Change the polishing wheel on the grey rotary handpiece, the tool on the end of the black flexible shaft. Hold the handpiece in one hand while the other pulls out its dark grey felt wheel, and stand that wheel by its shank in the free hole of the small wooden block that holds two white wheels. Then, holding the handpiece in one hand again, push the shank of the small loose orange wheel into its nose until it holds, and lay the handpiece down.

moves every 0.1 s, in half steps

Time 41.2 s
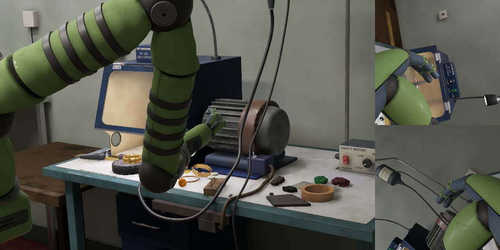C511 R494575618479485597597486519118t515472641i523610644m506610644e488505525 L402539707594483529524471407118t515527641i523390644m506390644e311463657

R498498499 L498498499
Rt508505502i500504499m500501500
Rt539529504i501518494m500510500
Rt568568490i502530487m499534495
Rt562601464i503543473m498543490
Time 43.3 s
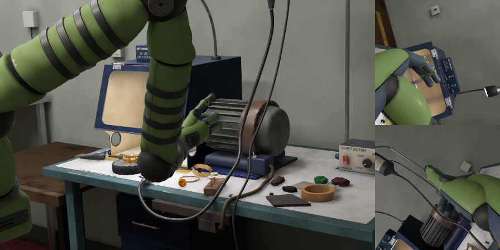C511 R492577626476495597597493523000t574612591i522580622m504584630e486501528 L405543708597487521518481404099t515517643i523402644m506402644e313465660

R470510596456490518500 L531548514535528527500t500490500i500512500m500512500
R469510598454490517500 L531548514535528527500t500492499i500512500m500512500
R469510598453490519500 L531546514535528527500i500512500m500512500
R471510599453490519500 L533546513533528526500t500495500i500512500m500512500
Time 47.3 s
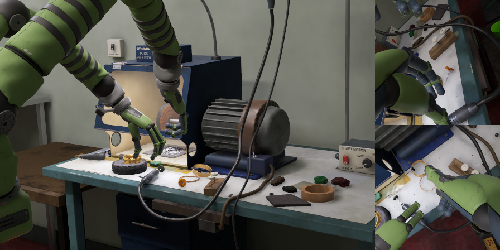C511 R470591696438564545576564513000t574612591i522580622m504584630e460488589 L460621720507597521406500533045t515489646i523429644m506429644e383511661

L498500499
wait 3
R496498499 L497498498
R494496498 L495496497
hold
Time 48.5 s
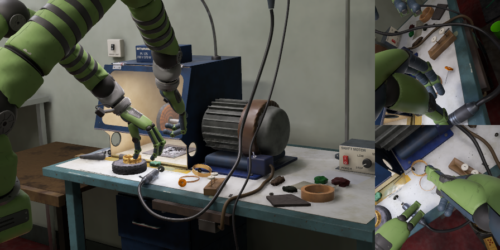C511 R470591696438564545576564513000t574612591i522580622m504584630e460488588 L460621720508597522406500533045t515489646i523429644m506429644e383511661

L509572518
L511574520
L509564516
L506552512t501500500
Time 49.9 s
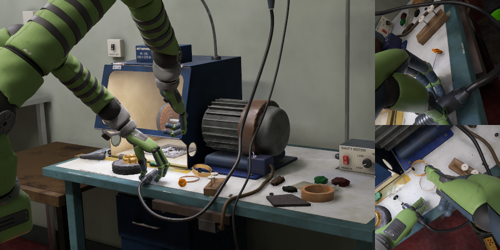C511 R470591696438564545576564513000t574612591i522580622m504584630e460488588 L463640725507597521405500532038t515486646i523432644m506432644e386528667

Lt499495500i500505500m500505500
Lt499495500i500505500m500505500
Lt499500500i500505500m500505500
Lt500499500i499500500m500501500
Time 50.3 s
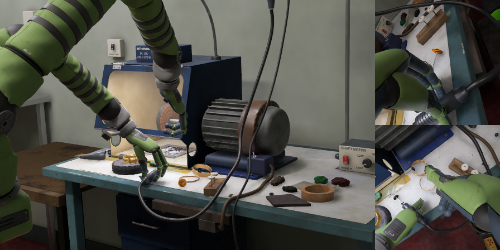C511 R470591696438564545576564513000t574612591i522580622m504584630e460488588 L463640725507597521405500532027t515480647i524438644m506438644e386528667

Lt501487501i499507498m500504498
Lt502472499i498514494m500507496
Lt502463497i497520492m500511495
hold
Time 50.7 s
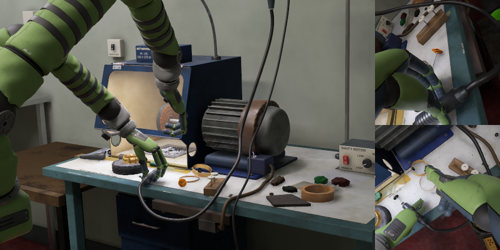C511 R470591696438564545576564513000t574612591i522580622m504584630e460488588 L463640725507597521405500532023t515477647i523439644m506438644e386528667

Lt503465496i497521491m499513495
L498498499
Li497522491
hold
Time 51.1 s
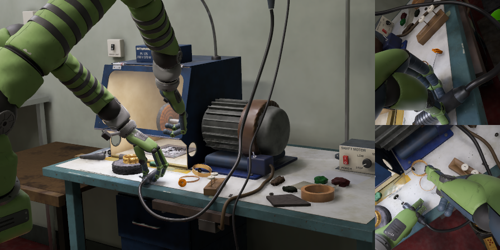C511 R470591696438564545576564513000t574612591i522580622m504584630e460488588 L463640725507597522405500532022t514476647i523439644m506438644e386528667

hold
L497476498
L495452494
L489434488502496497500
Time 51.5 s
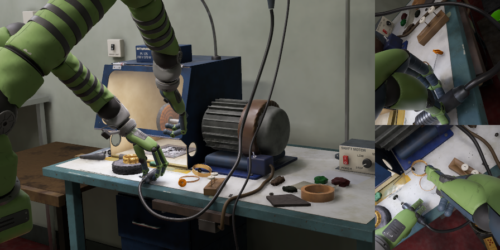C511 R470591696438564545576564513000t574612591i522580622m504584630e460488588 L462638725507597521405500532022t514475647i523439644m506438644e385526666

L484428477506490495500
L475436466512482489500
L467444456519476486500e463396479
L464456451522474486500e462404478
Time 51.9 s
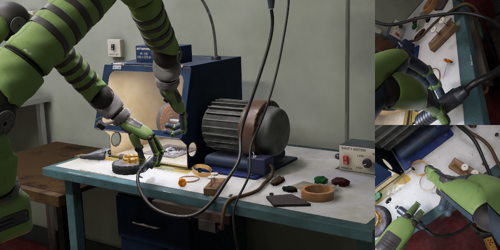C511 R470591696438564545576564513000t574612591i522580622m504584630e460488588 L460628722510596526404503527022t514475647i523439644m506438644e381511663

L462466449520476489500e484424457
L464474451518478491500e515446423
L465472452518476491500e544464384
L465468452522474486500t505467497e555474353
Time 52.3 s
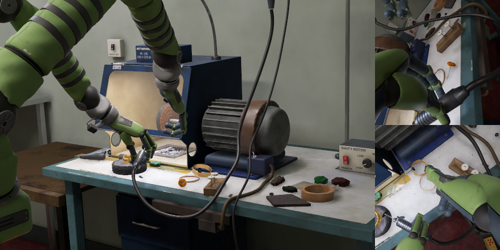C511 R470591696438564545576564513000t574612591i522580622m504584630e460488588 L455623715512592537401507514022t513475647i523439644m506438644e381500652

L467464456522474486500e549482359
L474470470518480488500e532490401
Le516496448
hold
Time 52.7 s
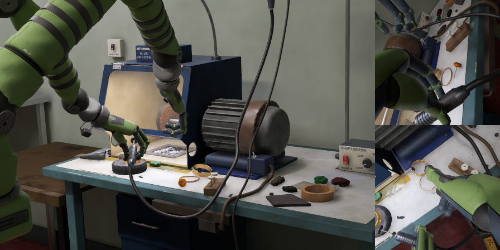C511 R470591696438564545576564513000t574612591i522580622m504584630e460488589 L451618708513587548401513503022t514475648i523439644m506438644e387498635

L496496499
hold
hold
R486512517 L498496499
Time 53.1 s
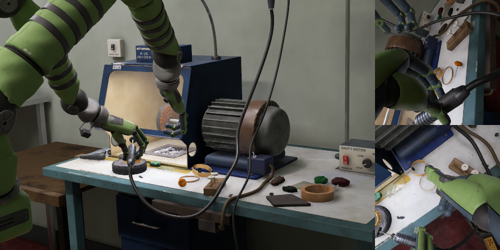C511 R470591696438564545576564513000t574612591i522580622m504584630e460488589 L450618709512586549401513502021t514475648i523439644m506438644e388498634

R468532539501500503500e500536539
R452552562499498504500e497552561
R444562573e493562570
R442562577499498504500e487564576
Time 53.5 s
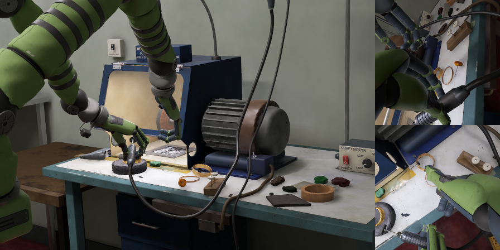C511 R465598703436563544574565513000t574612591i522580622m504584630e460494596 L450618709512586549401513502021t514475648i523439644m506438644e387498634

R441562576
R440562573502500504500
R442560570502500504500
R445554559
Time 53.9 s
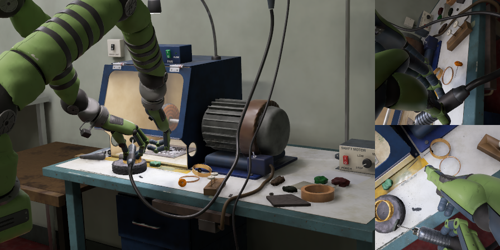C511 R457606714435562544573567514000t574612591i522580622m504584630e456503607 L450618709513586549401513502021t514475648i523439644m506438644e388498634

R448548547
R451544536
R451540532
R455534527
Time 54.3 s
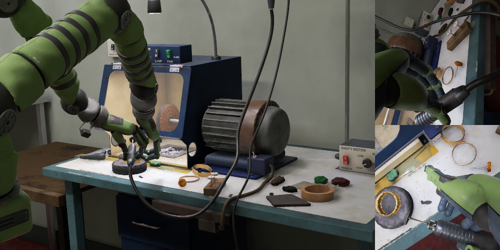C511 R449615722434561544572568514000t574612591i522580622m504584630e452510614 L450618709512586549401513502021t514475648i523439644m506438644e388498634

R452526523
R451514515
R447504507i500496498m500495498 L508488496500498500500
R456498501t499500500i500492494m500491493 Lt503466495i498522491m500513494
